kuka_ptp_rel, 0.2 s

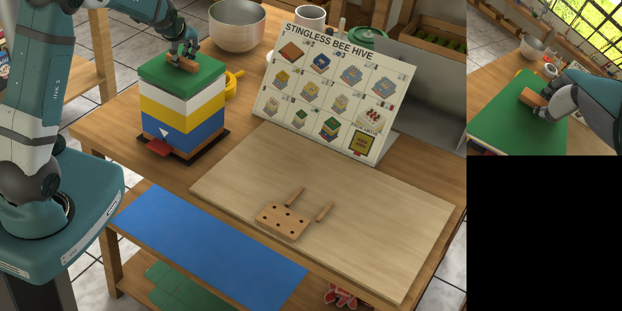R joints -87 20 105 15 14, 69 588 262, -14 6 -99, 24 97 3, 16, tips 15 29 124, 21 60 126, 4 61 125. Torso joints 708. Base. Camera 692 -544 1053, -28 70 -66, 91 41 4

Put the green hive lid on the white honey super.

PTP_REL {A1 0.01, A2 0.46, A3 0.17, A4 -0.62, A5 0.00}
GRIP(2.0)
